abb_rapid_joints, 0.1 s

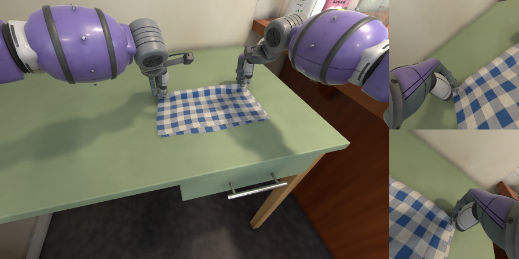R joints 125 21 -91 52 80 -50 15, 758 -102 826, 3 1 -100, 94 33 4, 0, tips 16 42 122, 21 56 125, 5 57 124, -12 53 121. L joints 133 35 -102 90 56 -71 81, 669 155 825, 4 1 -100, -95 -30 -4, 0, tips 16 -42 123, 21 -56 125, 4 -56 124, -13 -52 122. Torso joints 265. Base. Head 6 46. Camera 208 8 1147, 69 7 -72, 10 -100 0
T_ROB_R: MoveAbsJ [125.1,20.8,-90.9,51.6,80.3,-50.2,15.4], vmax, fine, tool0;
T_ROB_R: g_MoveTo 0.0;
T_ROB_R: Set_thumb [15.8,42.0,122.2];
T_ROB_R: Set_index [20.8,55.9,124.6];
T_ROB_R: Set_middle [4.5,57.3,124.0];
T_ROB_R: Set_ring [-12.3,52.8,121.5];
T_ROB_L: MoveAbsJ [132.8,35.0,-102.5,89.5,56.3,-71.3,80.7], vmax, fine, tool0;
T_ROB_L: g_MoveTo 0.0;
T_ROB_L: Set_thumb [15.9,-42.3,122.8];
T_ROB_L: Set_index [20.9,-56.3,125.2];
T_ROB_L: Set_middle [3.7,-55.8,124.2];
T_ROB_L: Set_ring [-12.5,-52.1,121.5];
Set_torso [264.6];
Set_base [0.0,0.0,0.0];
Set_head [5.7,45.9];

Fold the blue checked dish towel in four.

T_ROB_R: MoveAbsJ [125.6,21.1,-90.8,52.3,80.3,-50.8,15.7], vmax, fine, tool0;
T_ROB_R: Set_thumb [17.5,56.5,115.9];
T_ROB_R: Set_index [20.1,44.8,120.2];
T_ROB_R: Set_middle [4.7,52.5,122.0];
T_ROB_R: Set_ring [-12.3,53.4,121.5];
T_ROB_L: MoveAbsJ [133.4,35.2,-102.1,89.9,56.8,-71.9,80.3], vmax, fine, tool0;
T_ROB_L: g_MoveTo 0.1;
T_ROB_L: Set_thumb [17.1,-59.4,115.5];
T_ROB_L: Set_index [20.1,-43.5,119.9];
T_ROB_L: Set_middle [4.0,-51.4,122.3];
T_ROB_L: Set_ring [-12.5,-51.7,121.5];
Set_base [0.0,0.1,0.0];
Set_head [5.6,45.8];
